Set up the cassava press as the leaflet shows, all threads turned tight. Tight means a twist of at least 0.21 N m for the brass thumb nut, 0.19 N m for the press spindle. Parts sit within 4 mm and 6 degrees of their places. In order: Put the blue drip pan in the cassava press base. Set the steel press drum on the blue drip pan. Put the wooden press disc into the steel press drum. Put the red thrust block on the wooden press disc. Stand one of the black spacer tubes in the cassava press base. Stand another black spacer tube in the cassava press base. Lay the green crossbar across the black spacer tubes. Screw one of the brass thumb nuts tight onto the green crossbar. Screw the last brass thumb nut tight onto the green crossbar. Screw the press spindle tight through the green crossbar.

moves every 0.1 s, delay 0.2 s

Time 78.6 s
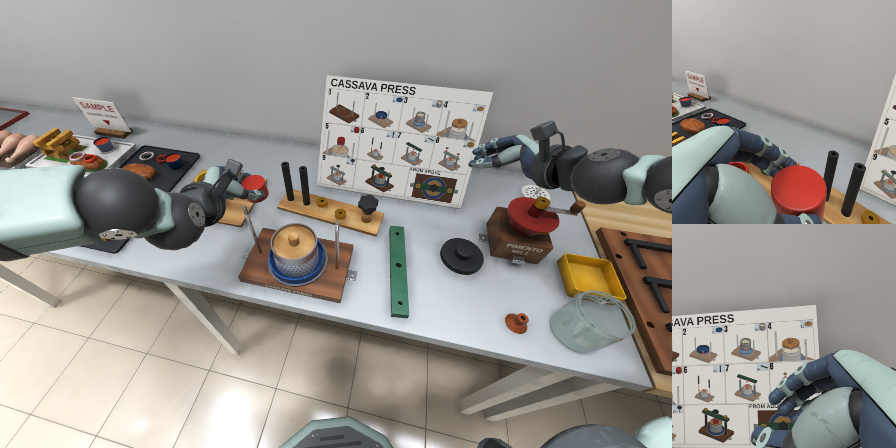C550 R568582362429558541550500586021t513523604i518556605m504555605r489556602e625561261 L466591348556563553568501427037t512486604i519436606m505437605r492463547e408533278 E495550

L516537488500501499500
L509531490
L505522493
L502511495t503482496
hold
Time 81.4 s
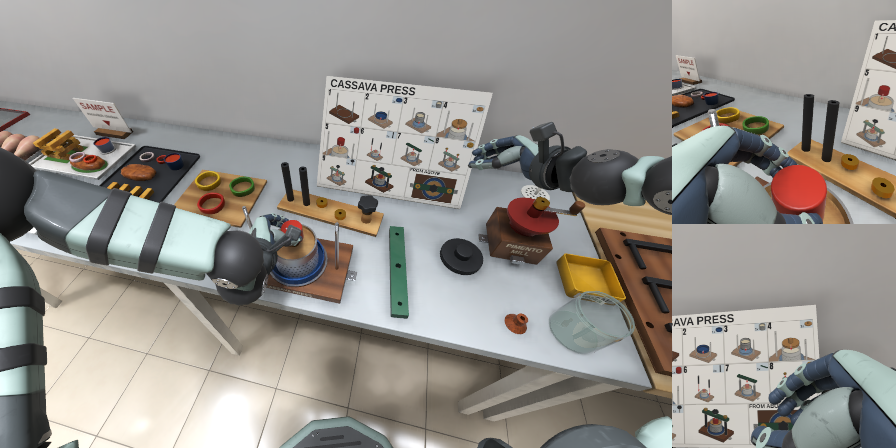C550 R568582362429558541550500586021t513523604i518556605m504555605r489556602e625561261 L477615342554566552567504426037t513486604i519436606m505437605r492463547e425541293 E495550

L499505499
L499505498
L500504498
L500504498
hold
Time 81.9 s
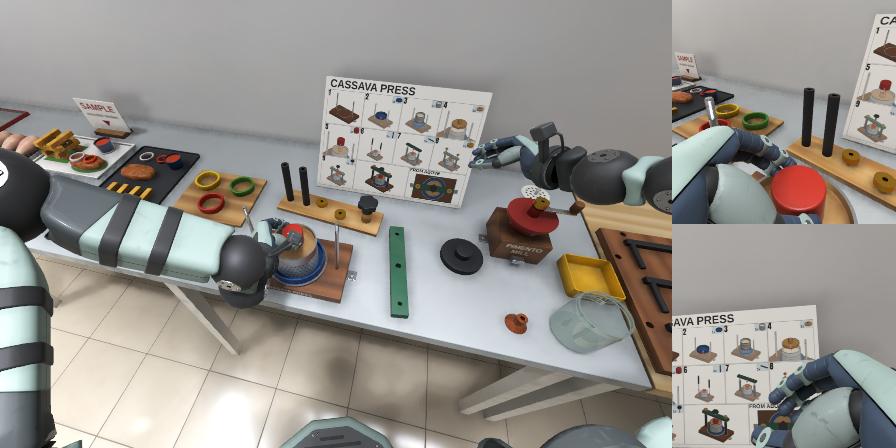C550 R568582362429558541550500586021t513523604i518556605m504555605r489556602e625561261 L477619342554566552568504426037t512486604i519436606m505437605r492463547e425543294 E495550

L499500498
hold
hold
L499500499t501489498i500506499m500505498
Lt500497500i500501500m500501500
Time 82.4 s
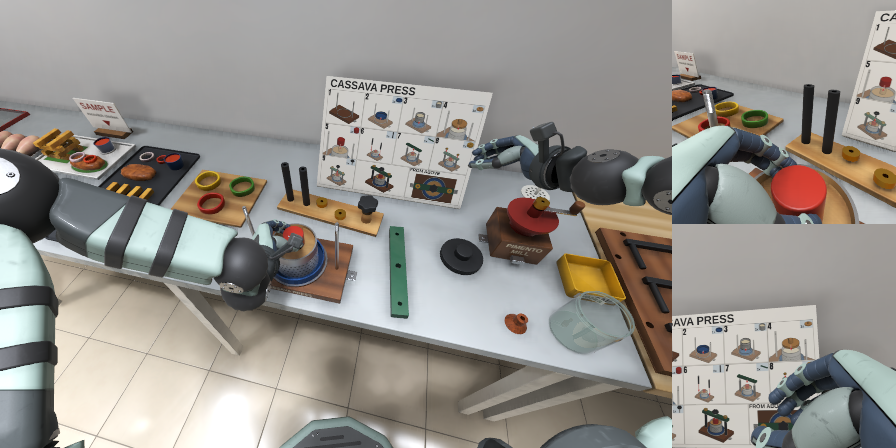C550 R568582362429558541550500586021t513523604i518556605m504555605r489556602e625561261 L477620342554566552567504426037t512486604i519436606m505437605r492463547e426544294 E495550

L499499498t500501500i500499500m500499500
hold
Li500499500m500499500
Lt500501500i500499500m500499500
Lt500503500i500496500m500496500
Lt500507500i500493500m500493500r500501503
Lt500508500i500493500m500492500r500502505
Lr500502505
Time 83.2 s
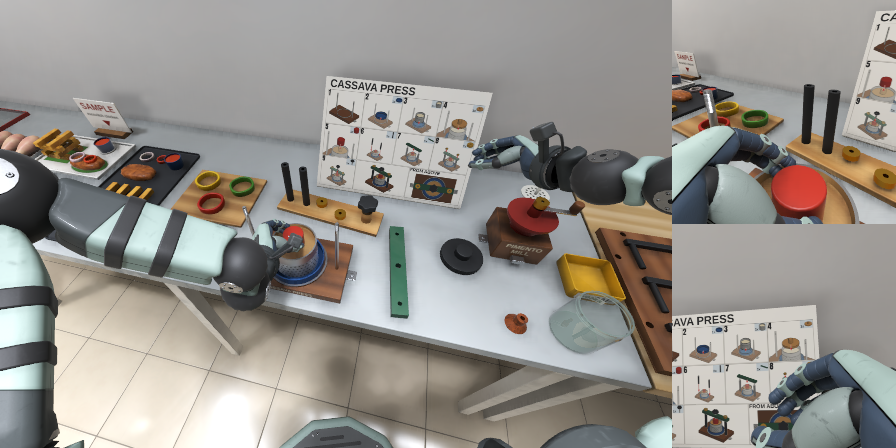C550 R568582362429558541550500586021t513523604i518556605m504555605r489556602e625561261 L477620342554566552568504426045t512490604i520431606m505432605r492463547e425544294 E495550

Lr500501505
Lr500501504
hold
hold
hold
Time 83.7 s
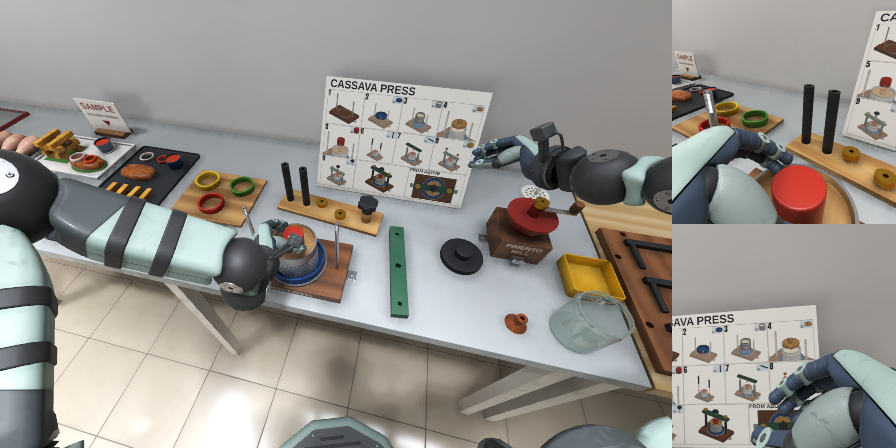C550 R568582362429558541550500586021t513523604i518556605m504555605r489556602e625561261 L477620342554566552567504426058t512497604i520426606m505426605r492466555e425544294 E495550

L499499498
L497497497
L493492492
L489487488
L488485487
L489487488
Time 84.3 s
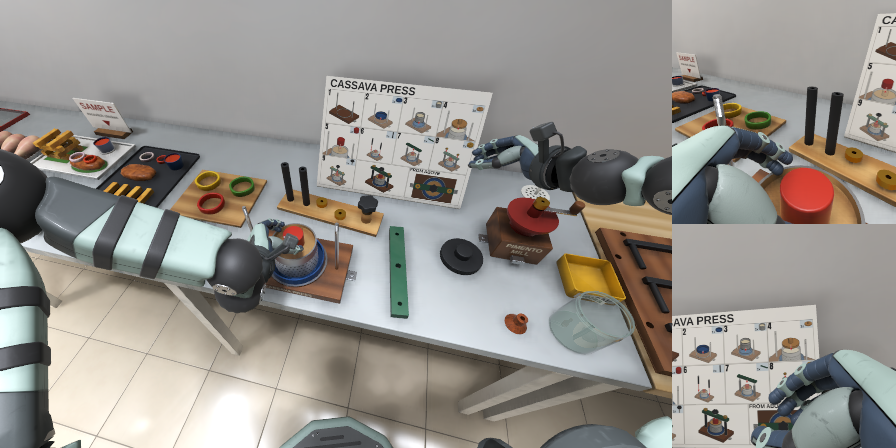C550 R568582362429558541550500586021t513523604i518556605m504555605r489556602e625561261 L474617340554566552567504426058t512497604i520426606m505426605r492466555e423541292 E495550

L494493493
L498498498
L499499499500500501500
hold
hold
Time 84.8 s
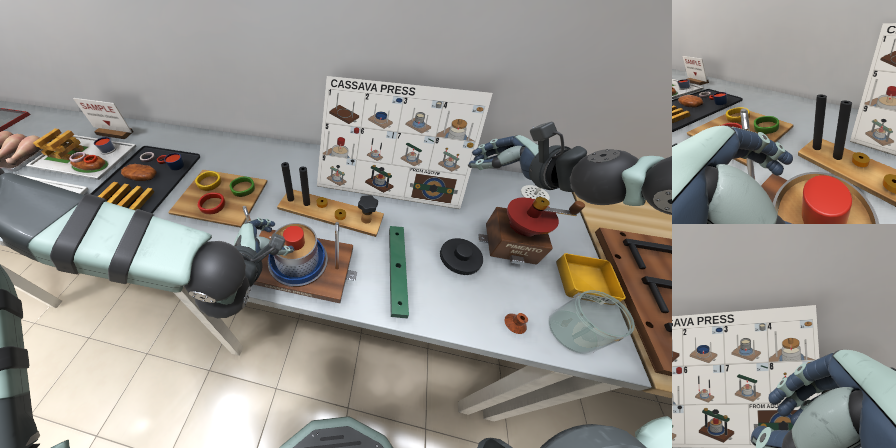C550 R568582362429558541550500586021t513523604i518556605m504555605r489556602e625561261 L472613337553566552567504426058t512497604i520426606m505426605r492466555e421538289 E495550

hold
hold
L500500499i500498500m500501499
L500500499t501504501i498494500m499514495
Lt500509500i495490499m499529482
Lt500512499i494488498m500532467
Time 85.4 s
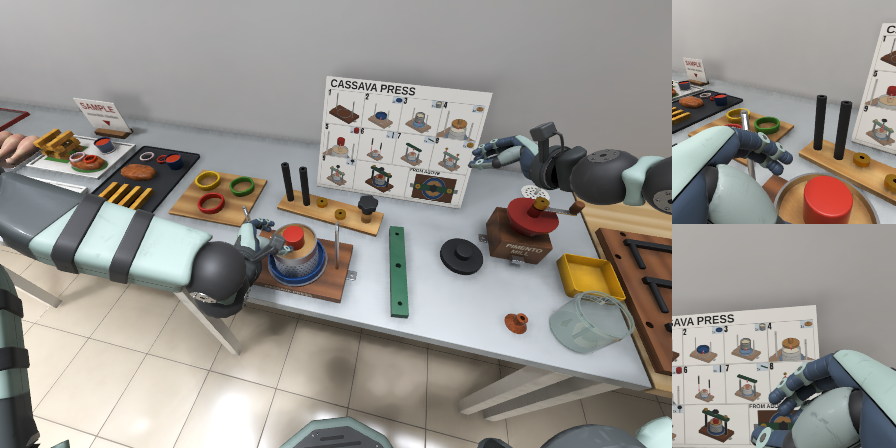C550 R568582362429558541550500586021t513523604i518556605m504555605r489556602e625561261 L472613337553567552567504426059t512497604i520424606m505427605r492466555e421538290 E495550

Lt500509498m501522468
hold
Li499499500
Lt500501500m500501495
Lm500500496
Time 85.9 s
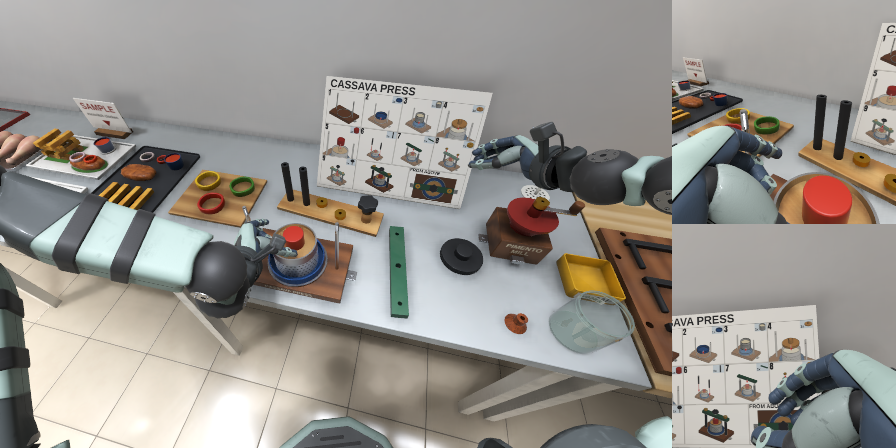C550 R568582362429558541550500586021t513523604i518556605m504555605r489556602e625561261 L472613337553567552567504426060t512510603i513411604m505464567r492466555e421538290 E495550

hold
Lt500496501
L502493503t500491501i499504501m500500499
L507484509t500488501i499507501
L510476518500501500500t500488500i500509501
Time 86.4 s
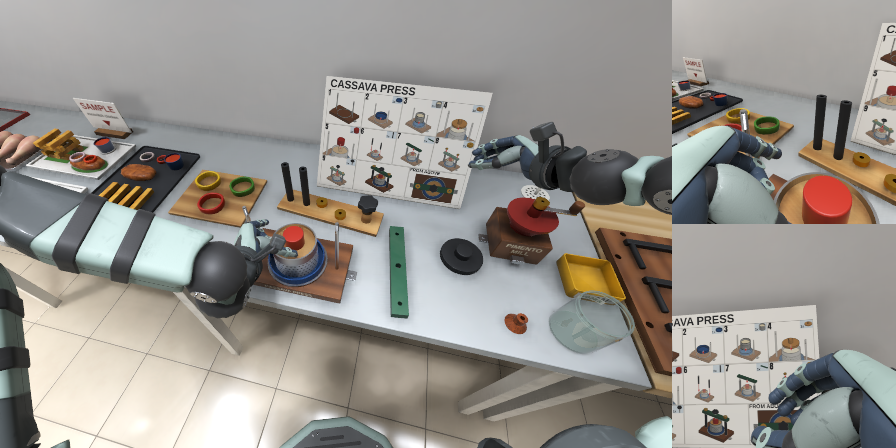C550 R568582362429558541550500586021t513523604i518556605m504555605r489556602e625561261 L472613337553567552567504426058t512508604i513411604m505464563r492466555e421537289 E495550

L510472526500503499500t500489500i500508500e483499490
L505475535500505499500t500489500i500505499e476507491
L498482542500506499500t500493500i500503498e477513494
L491491546500507499500t500494500i500504499
L485499546501508499500t500497500i500507499
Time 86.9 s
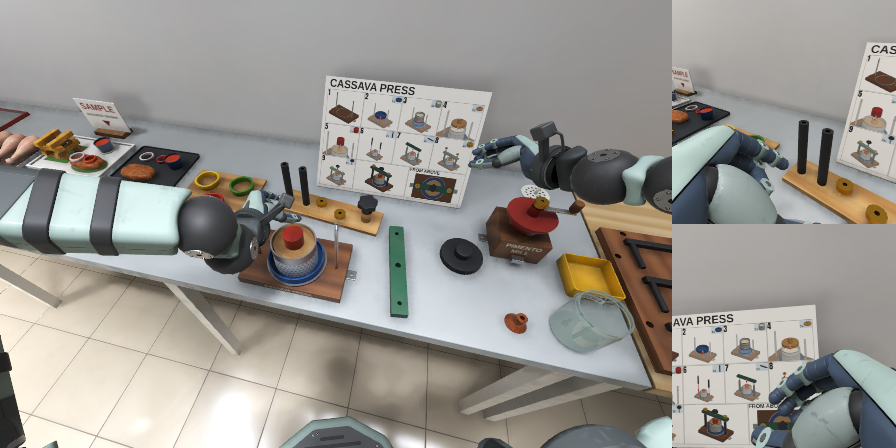C550 R568582362429558541550500586021t513523604i518556605m504555605r489556602e625561261 L476601352556566549564503423032t512490604i512426606m505464562r492466555e413538285 E495550

L481506546501510498500t500497500i500505500
L478511543500512498500i500505500
L476516541500513498500t500499500i500502500
L475520540500514498500t501494499i501507499m500500499r500500499
L475523535500515498500t500499500i500502500m500499500r500500501
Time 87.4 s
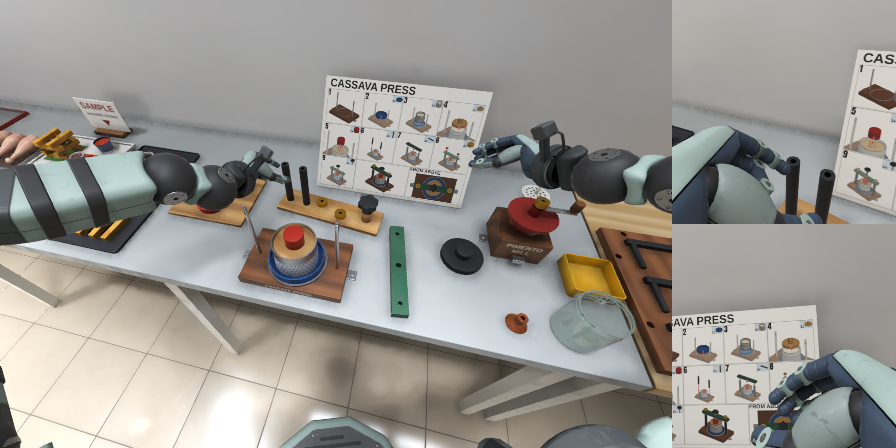C550 R568581362429558541550500586021t513523604i518556605m504555605r489556602e625561261 L467603376566565538549501413024t512485604i512434605m505464562r492466555e407549286 E495550

L477524530500515498500t500497500i500504500r500500501
L481521523500512498500t500503501i500499501m500500501
L487515515501509498500t500502500i500499500
L493507507501505499500
L497502501500502500500t500501500
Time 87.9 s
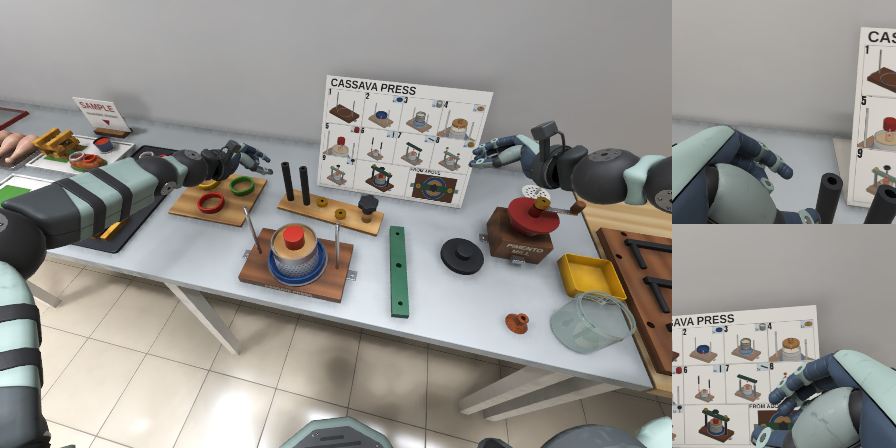C550 R568582362429558541550500586021t513523604i518556605m504555605r489556602e625561261 L456614393576562520525500403021t513484605i513437605m505463563r492466556e412564293 E495550

L499499498
hold
hold
L505506499
L514514499
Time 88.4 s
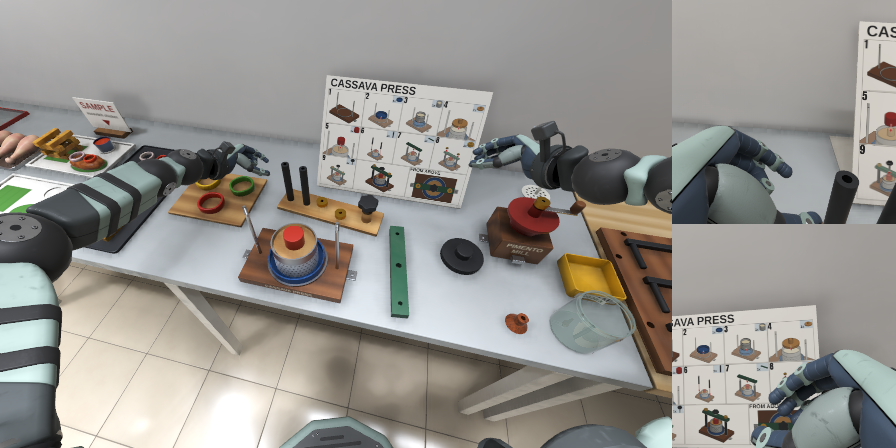C550 R568581362429558541550500586021t513523604i518556605m504555605r489556602e625561261 L455615394577562517522500402023t513485605i513436605m505463563r492466556e412565294 E495550

L519517500
L519516501
L516515501
L514512501
L509507500
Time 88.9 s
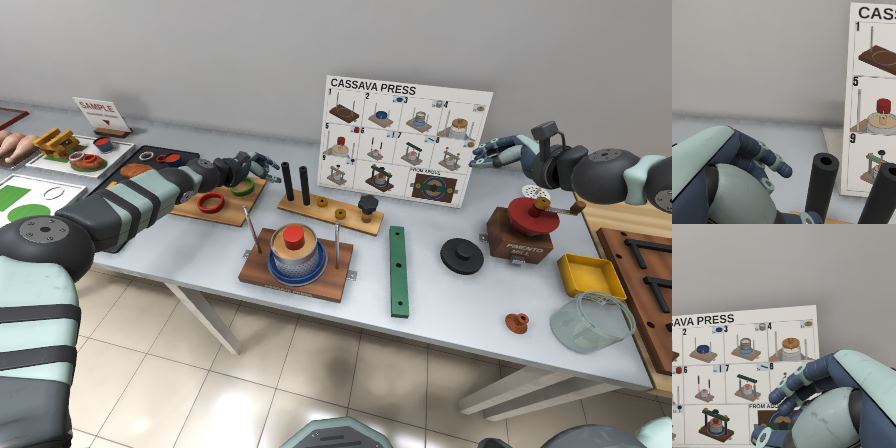C550 R568582362429558541550500586021t513523604i518556605m504555605r489556602e625561261 L463623395577562517522500402023t513485605i513436605m505463563r492466556e418570297 E495550

hold
hold
L499499498
hold
Lt500497500i500502500
Lt500495500i500504500
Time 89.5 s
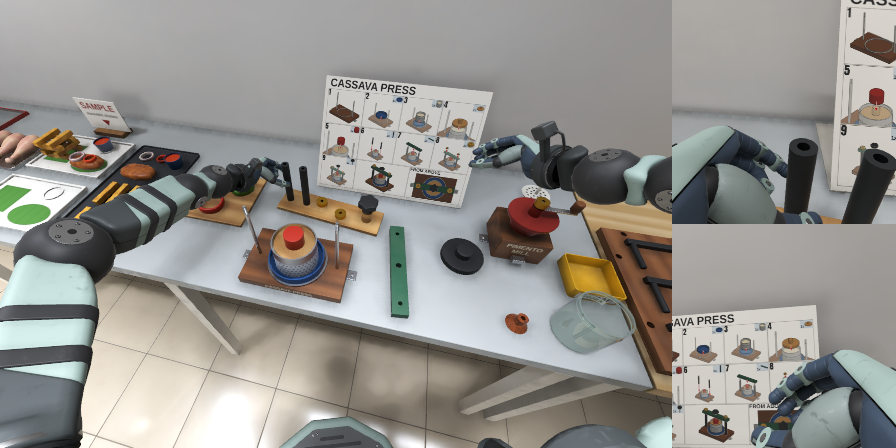C550 R568581362429558541550500586021t513523604i518556605m504555605r489556602e625561261 L466626395577562517522500402022t513485605i513436605m505463563r492466556e420572297 E495550

Lt500495500i500504500
Lt500495500i500504500
Lt500496500i500504500
Lt500496500i500504500
Lt500496500i500504500
Lt500496500i500504500
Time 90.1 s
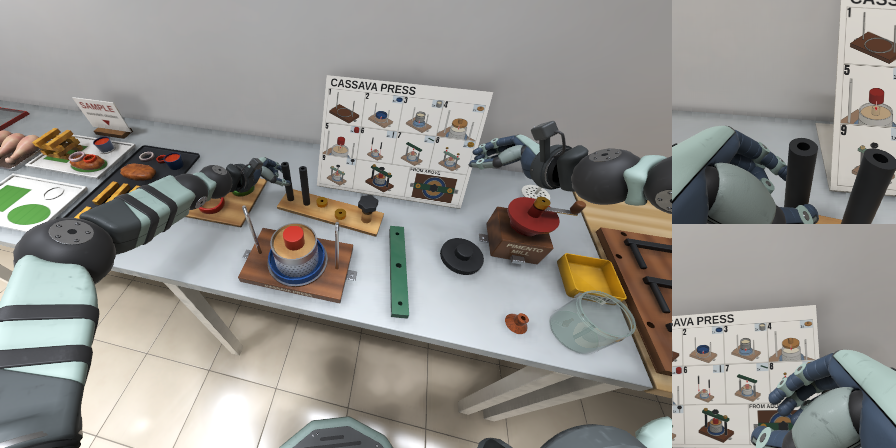C550 R568581362429558541550500586021t513523604i518556605m504555605r489556602e625561261 L466626395577562517522500402012t513478605i513443605m505463563r492466556e420572297 E495550

Lt500495500i500504500
Lt500499500i500504500
Lt500496499i500504499m500500499r500500499
Lt500490497i501509497m500500497r500500498
Lt501484494i502514495r500500497
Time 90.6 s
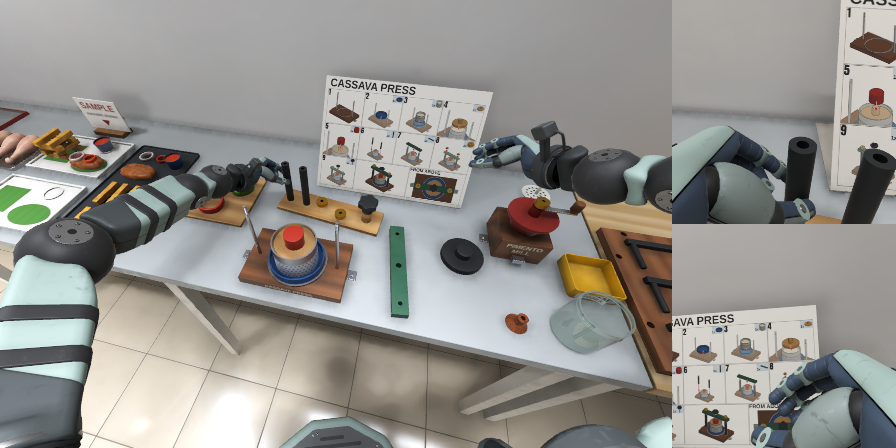C550 R568581362429558541550500586021t513523604i518556605m504555605r489556602e625561261 L466626395577562517522500402008t513475605i513446606m505463563r492466556e420572298 E495550

Lm500500497
L499496498t502484495i503515495m500500497r500500498
L499486498r500500498
L499477497m500500497r500500498
L498476494
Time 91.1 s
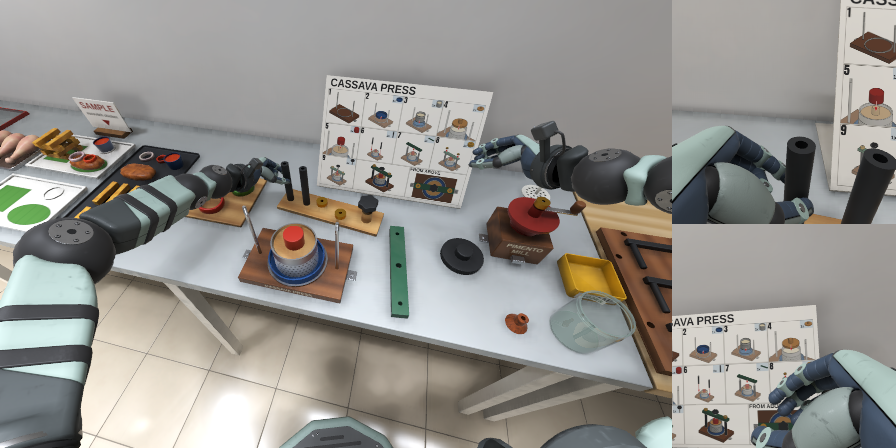C550 R568582362429558541550500586021t513523604i518556605m504555605r489556602e625561261 L466625395577562517522500402005t513473604i513447605m506463558r492466552e419570297 E495550

L496476488t501485495m500500497r500500498
L494472478e477479485
L491466470
L490463465t502485495m500499498r500499498
L490461464
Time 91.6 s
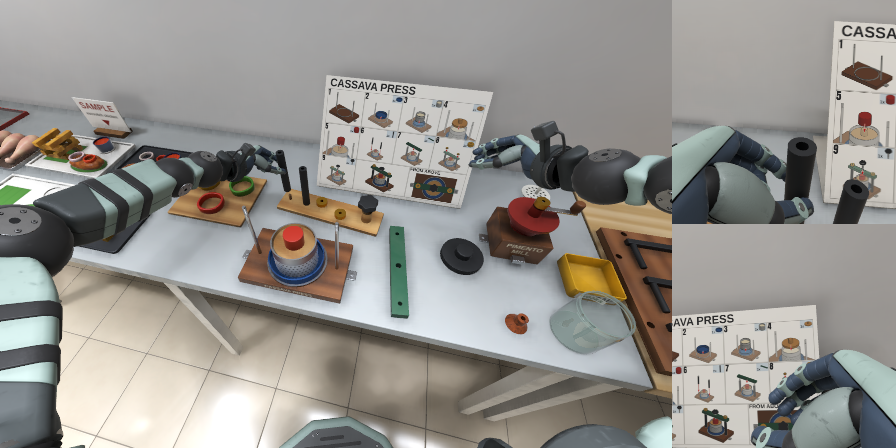C550 R568582361429558541550500587021t513523604i518556605m504555605r489556602e625561260 L465611388577562518522500402005t512473604i514447605m506463554r492466549e409558290 E495550

L490461463
L490462463
L489463463t503485495r500499499
L487465461
L486472459499500500500
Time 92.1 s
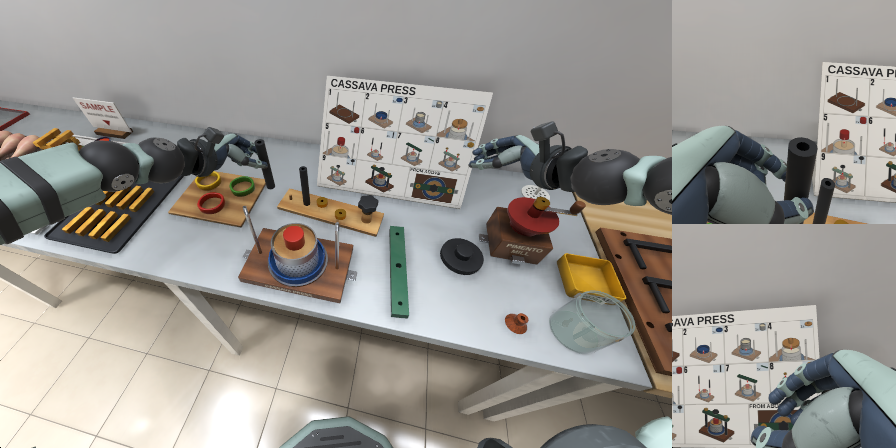C550 R568582362429558541550500587021t513523604i518556605m504555605r489556602e625561261 L459588367577562518522501402006t513473604i514447605m506462553r492465547e395545273 E495550

L487479460
L490488467
L493496477
L496500489
hold
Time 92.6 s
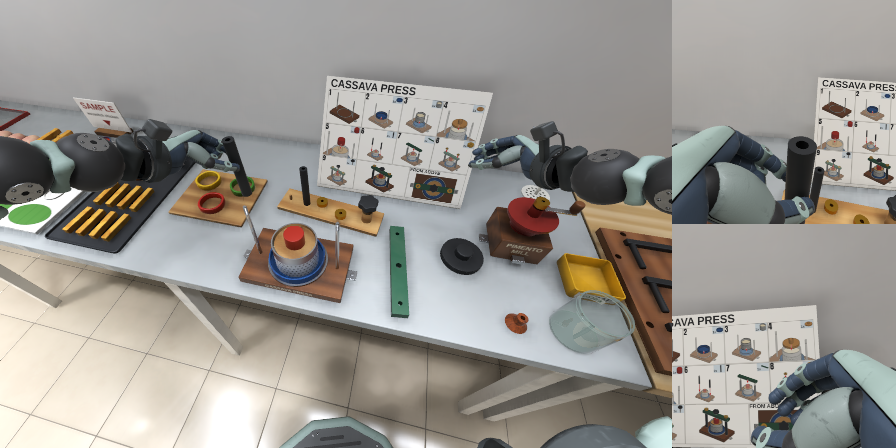C550 R568582362429558541550500587021t513523604i518556605m504555605r489556602e625561262 L454579350577562517522500402006t513473604i514447605m506462553r492464547e386543257 E495550

hold
hold
hold
hold
L500500497
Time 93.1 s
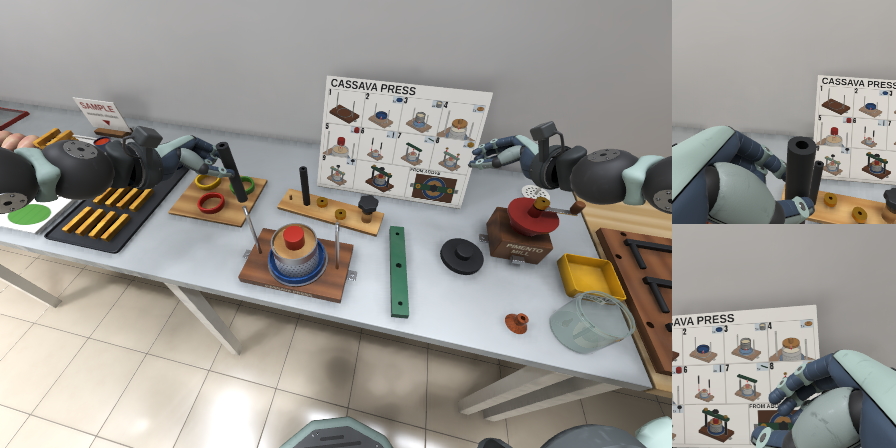C550 R568582362429558541550500586021t513523604i518556605m504555605r489556602e625561261 L454579348577562517522500402006t513473604i514447605m506462553r492464547e386543256 E495550

L500502496500500501500
L500503496
L500503495500500501500
L500504495500500501500
L500504496500500501500
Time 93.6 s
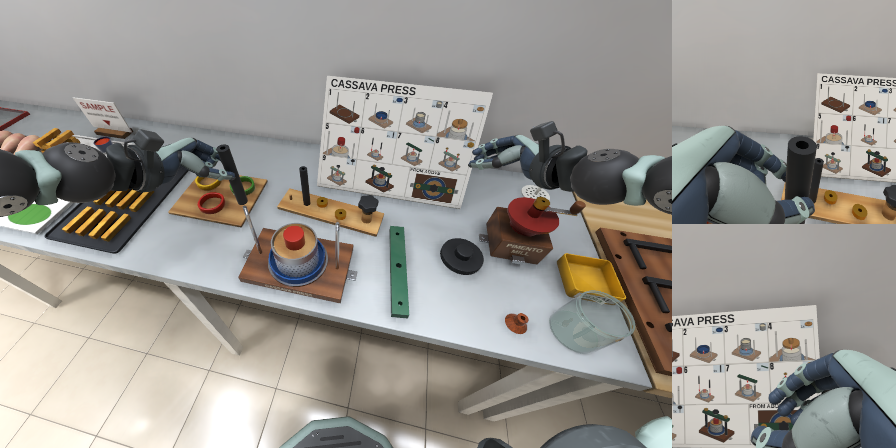C550 R568582362429558541550500586021t513523604i518556605m504555605r489556602e625561261 L454580347576563517522500402006t513473604i514447605m506462553r492464547e385543255 E495550

L500504499
L500504501
L501503501
L501503500e500504504
L500503499
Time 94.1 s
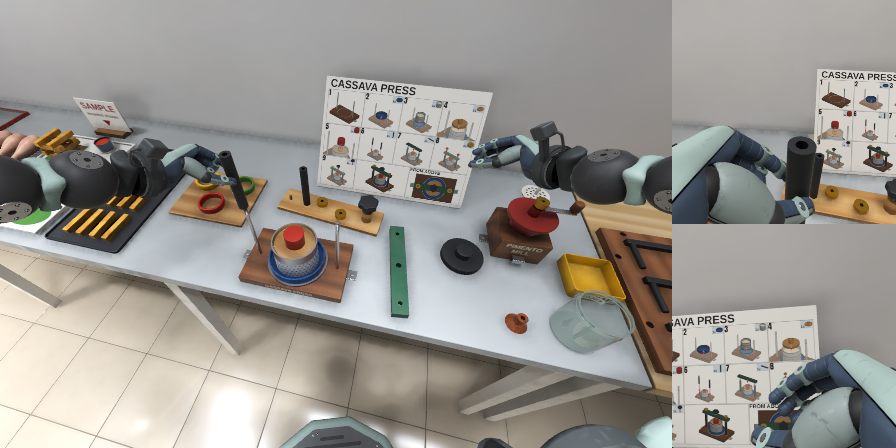C550 R568582362429558541550500586021t513523604i518556605m504555605r489556602e625561261 L454583347575563517522500402006t513473604i514447605m506462553r492464547e385544256 E495550

L499503498
L499503498
L499502498
hold
hold
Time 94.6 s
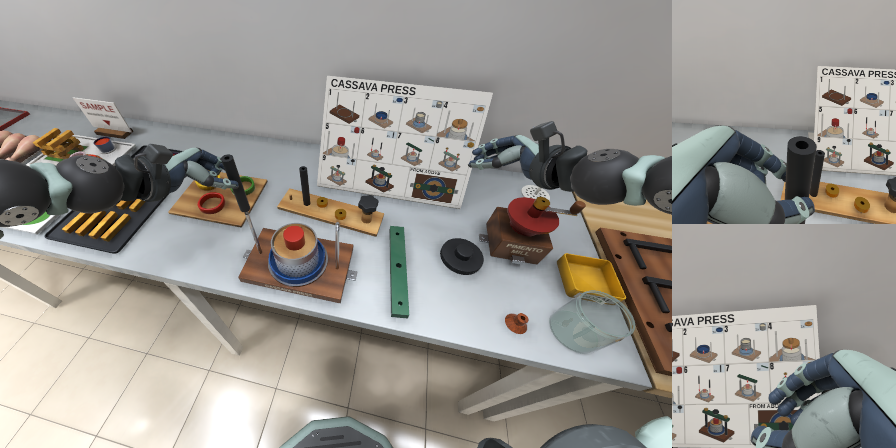C550 R568582362429558541550500586021t513523604i518556605m504555605r489556602e625561261 L454585347575563517522500402006t513473604i514447605m506462553r492464547e385546256 E495550

L500499499
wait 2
L500508499
L500517499
L499524499t503485495r500499500
L499527498
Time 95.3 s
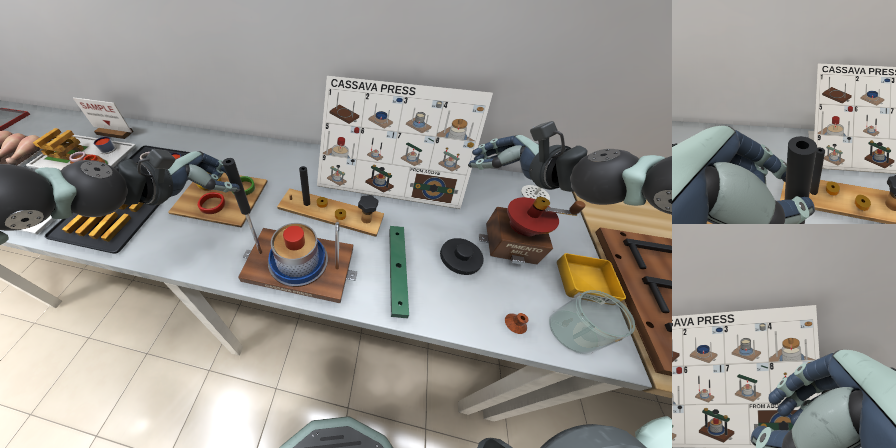C550 R568582362429558541550500586021t513523604i518556605m504555605r489556602e625561261 L454589347575564517522500402006t513473604i514447605m506462553r492464547e385547257 E495550

L499530498
L500532499
L500533499
L500534498
L500533498
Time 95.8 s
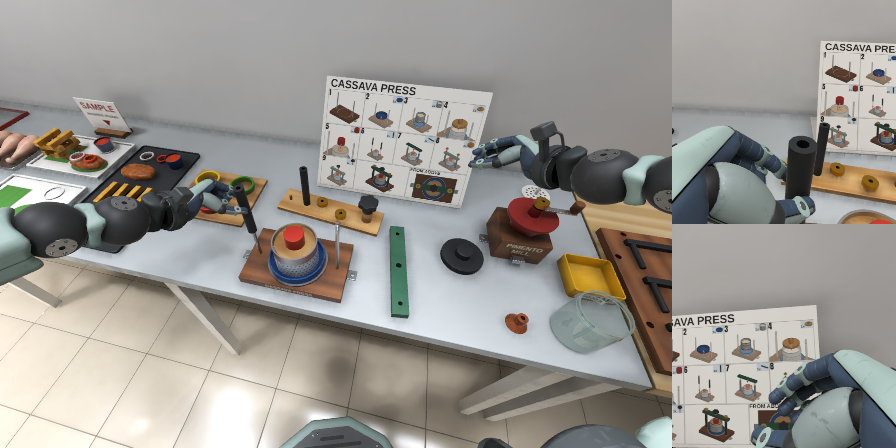C550 R568582362429558541550500586021t513523604i518556605m504555605r489556602e625561261 L454606347575564517522500402006t514473604i514447605m506462553r492463547e384553260 E495550

L500532499
L500526499
L500519498
L500513498
L500509499
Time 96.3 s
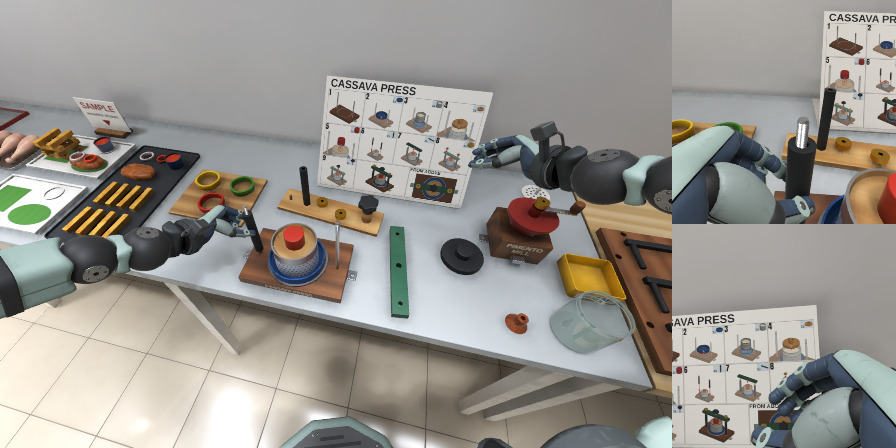C550 R568582362429558541550500586021t513523604i518556605m504555605r489556602e625561261 L454621347575564517522500402006t514473604i514447605m506462553r492463547e385559265 E495550

L500505499
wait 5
L501500498
hold
hold
hold
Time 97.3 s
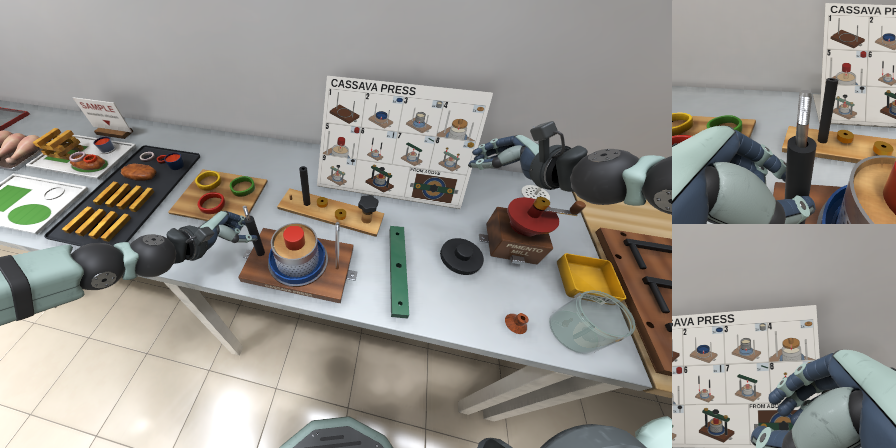C550 R568582362429558541550500586021t513523604i518556605m504555605r489556602e625561261 L454624347575564517522500402006t514473604i514447605m506462553r492463547e385561266 E495550

Rt500497501i500505501m500497498r500499499
Rt499487502i498515502m500487488r501490494
Rt499476501i496524501m501481473r502481480
Rt500473499i496526498m501487468r502479464
Rt501479497i497517496m501495475r502490465
Rm501499487r500499478
Rm500499494r499501490
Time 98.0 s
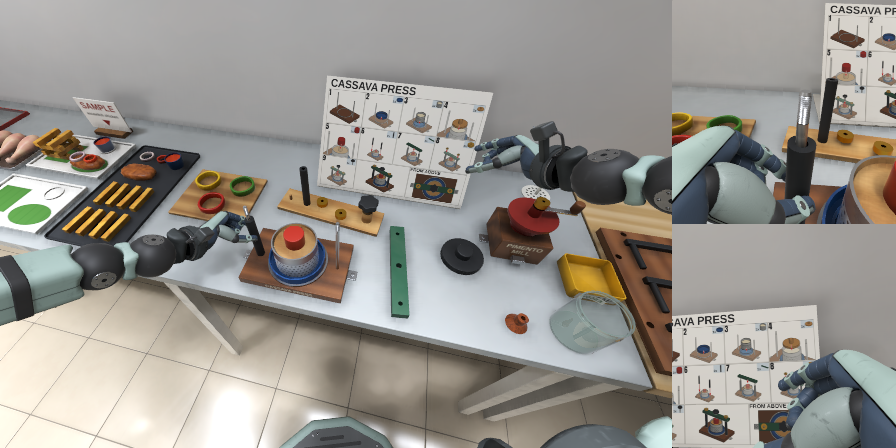C550 R568582362429558541550500586051t512497605i514584606m505537573r492534573e625561261 L454624347575564517522500402006t514473604i514447605m506462553r492463547e385561266 E495550

Rm500500496r500500495
hold
hold
Rm500500499
hold
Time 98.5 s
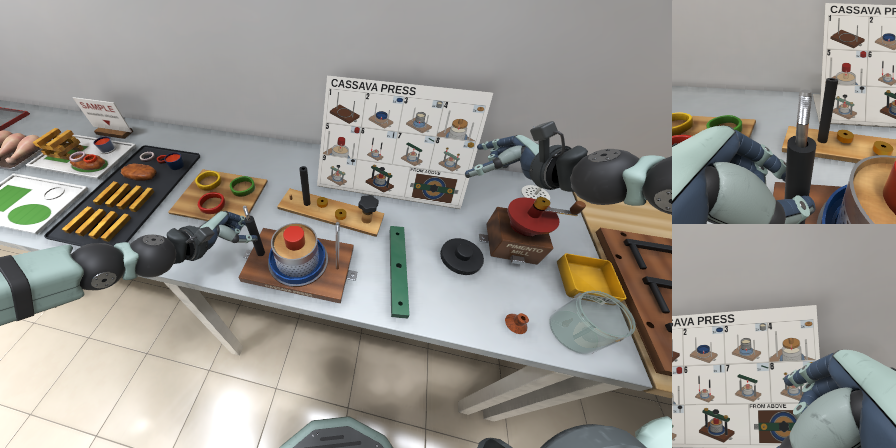C550 R568582362429558541550500586059t513489603i513585605m505536562r491534556e625561261 L454624347575564517522500402006t514473604i514447605m506462553r492463547e385561266 E495550

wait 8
R490504502500499500500t500504501i500499500 Lt501487496i501514495
R478509507500498500500t500509501i500496500 Lt501494498i500506498
R468513512500497499500t500512501i500493500 L500499499t500501500i501500500
R462516514500496499500t500512500i500493499 Li501500500
R458518515500496499500t500511500i500494499 Lt500501500i501500500
R456518515500496500500t500511500i500494499 L498499498t501501500
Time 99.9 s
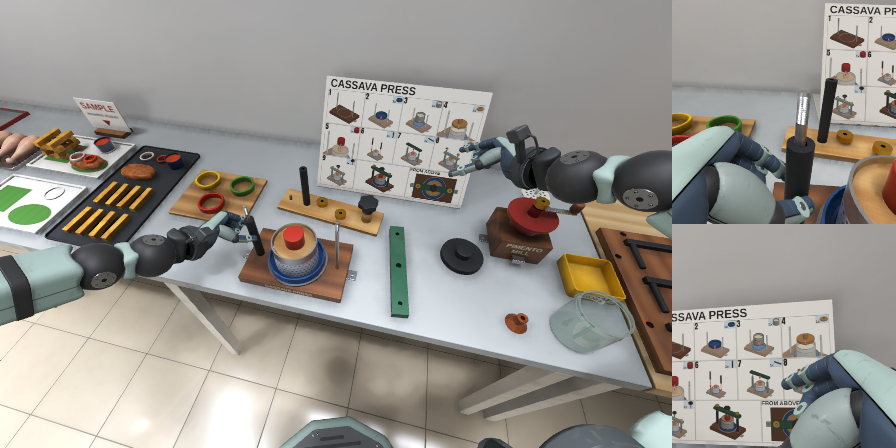C550 R557586366428558538547500588045t513500604i513578607m505536562r491534556e620555271 L454624347575564517522500402007t514474604i514445606m506462553r492463547e385561266 E495550

R457518515500495500500t500507500i500492500 L490496496t501502500i500499500
R457518515500495499500t500505500i500494500 L481492495t500506500i499495500m500500501r500501501
R457517515500496499500t500503500i500495500 L476489494500499500500t499508500i499492500m500501505r500501504
R457517516500496499500i500496500e467503535 L475487495500498500500i499495500m500502506r500501504e490503479
R457518516500496499500 L474480496501495499500t499504500m500501506r500501505
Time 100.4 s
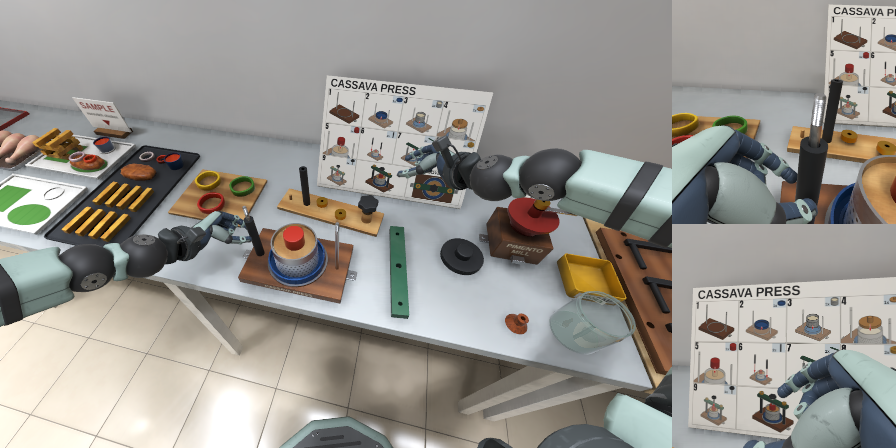C550 R533597374426560531539500592027t513512604i513567605m505536562r491534556e605549290 L449622346575564517522500402013t514478604i514442606m506462553r492464547e382560259 E495550

R458518515500496500500t500512499i501488498m500500498r500500498 L472472498501491499500i499500500m500500505r500501504
R458518515500496500500t500502500i500499500m500501500r500499500 L469464499501487498500r500501504
R459518515500496499500m500500501r500500501 L467460499501485498500
R460517515500496499500m500500501r500500501 L465458500501485498500
R463516514500496500500 L466458501501485498500
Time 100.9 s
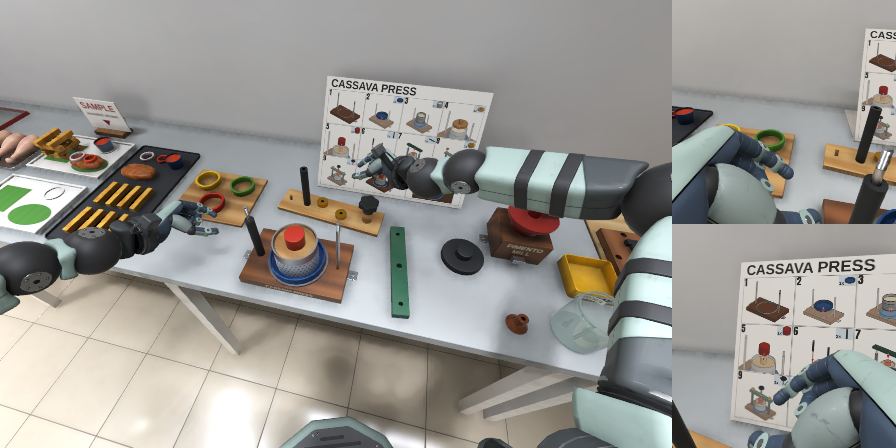C550 R507608384425561524531500595020t513517604i513562605m505537562r491534555e585553305 L431606345572561532541501409020t513483604i513438606m506464562r492466555e377561244 E495550

R471512511500497500500 L467458501501484498500
R481508507500498500500 L470461500501485498500
R492503503500499500500 L477468499501488499500
R499501500 L484476498501491499500
L493488498
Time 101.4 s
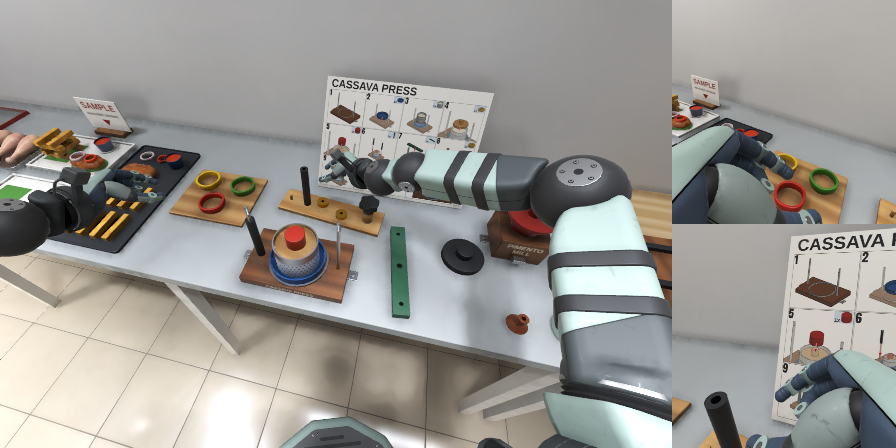C550 R493614389424561520526500597022t513515604i513563605m505537562r491534556e572558311 L415586346564558551562500422020t513483605i513438606m506464562r492466555e377561236 E495550

L499496499
hold
hold
hold
hold
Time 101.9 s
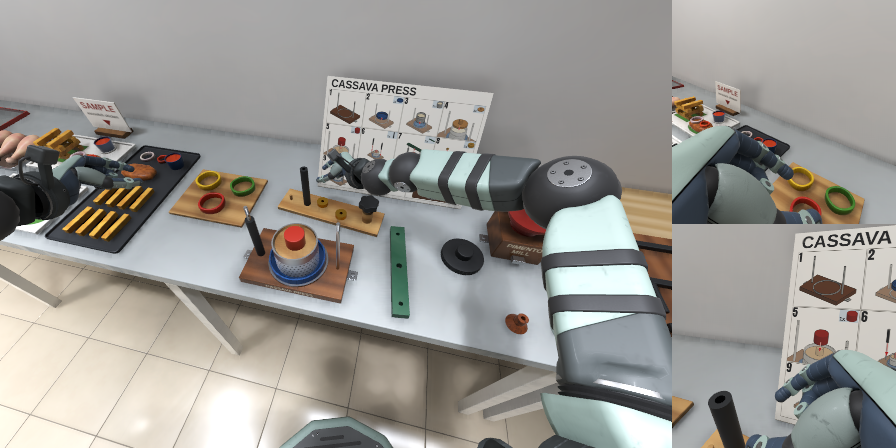C550 R493615390424562520526500597022t513515604i513563605m505537562r491534556e571558311 L411582346562557554566500425020t513483605i513438606m506464562r492466555e377560236 E495550

L503499498
R502499499 L503499499
R502499499
R502499499
hold
hold
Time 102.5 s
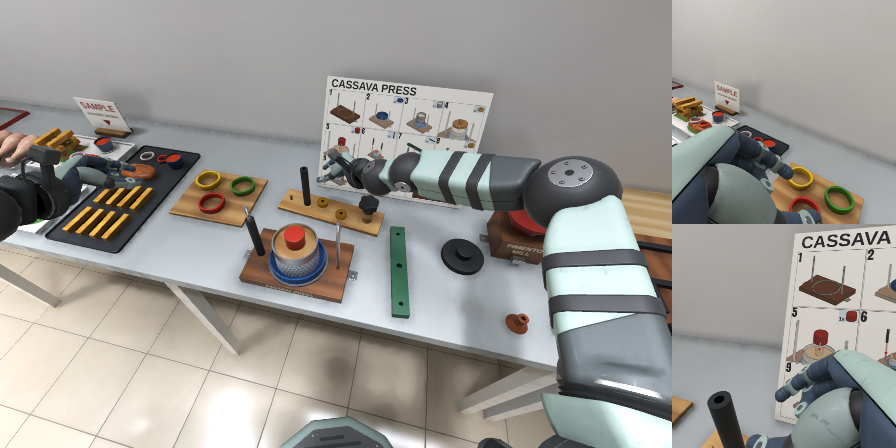C550 R493615390424562520526500597022t513515604i513563605m505537562r491534556e572558311 L412582346562557554566500425020t513483605i513438606m506464562r492466555e377560236 E495550

R495505500
R488511501
R484515502 L501499499
R483515503
R485513502
R489511501
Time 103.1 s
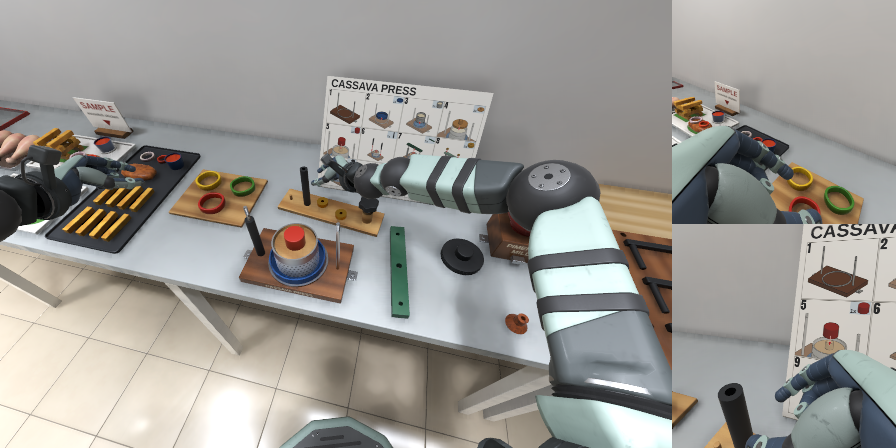C550 R487620391424562520526500597022t513515604i513563605m505537562r491534556e565563313 L412582346562557554566500425020t513483605i513438606m506464562r492466555e377560236 E495550

R491509501
R492508501
R495504500
hold
hold
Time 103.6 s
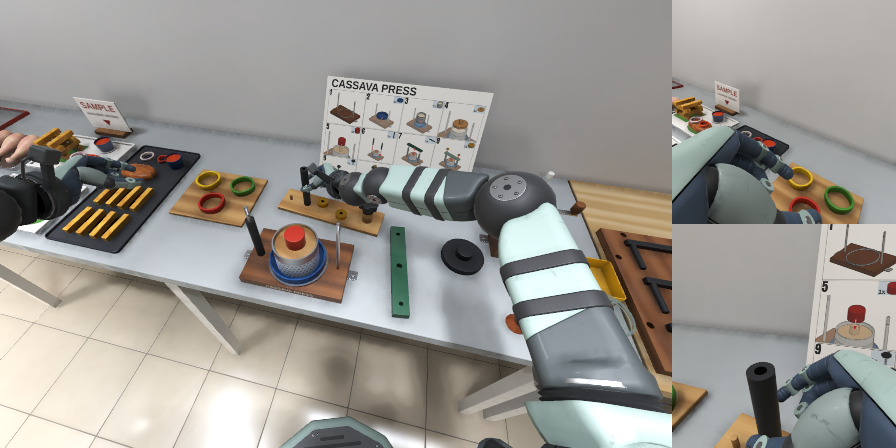C550 R481625392424562520526500597022t513515604i513563605m505537562r491534556e559567314 L412582346562557554566500425020t513483605i513438606m506464562r492466555e377560236 E495550

hold
R503499499t500504500i500496500
R503499498t500505500i500495500
Rt500505500i500495500
Rt500504500i500495500
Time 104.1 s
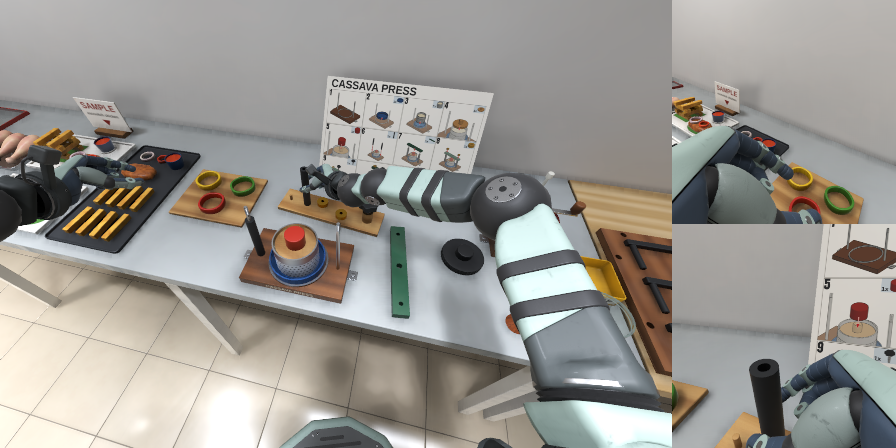C550 R481626392424562520526500597018t513518604i513560606m505536562r491534556e559567314 L412582346562557554566500425020t513483605i513438606m506464562r492466555e377560236 E495550

Rt499504500i499495500
Ri500495500
Rt500504500i500494500
Rt500504500i500494500
Rt500502500i500497499
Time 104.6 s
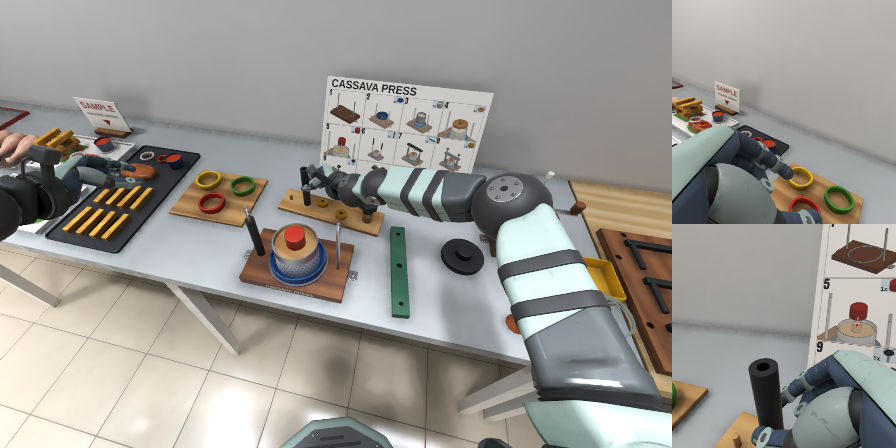C550 R481626392424562520526500597009t512523604i513554606m505536562r491534556e559567314 L412582346562557554566500425020t513483605i513438606m506464562r492466555e377560236 E495550

Rt501507498i502492497m500500499r500500499
Rt501514496i502487495m500500497r500500497
Rt501516495i502486495
R501497499t501517495i502485495m500500497r500500498
R501489499m500500497r500500498
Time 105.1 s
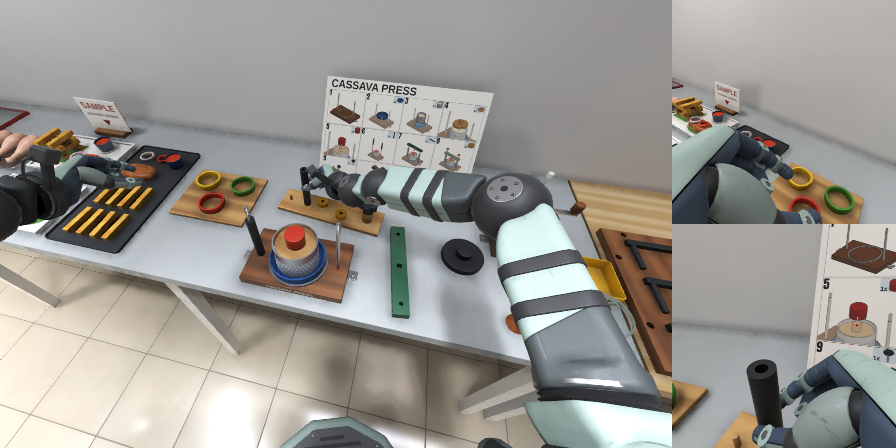C550 R482626392424562520526500597007t512525604i513551605m505537560r491534553e559567314 L412582346562557554566500425020t513483605i513438606m506464562r492466555e377560236 E495550

R502480498t502516495r500500498
R503477495500499500500m500500497r500500498
R503478491500498500500
R505476482500495500500m500500498r500500498e517486496
R508474473500493500500m500500498
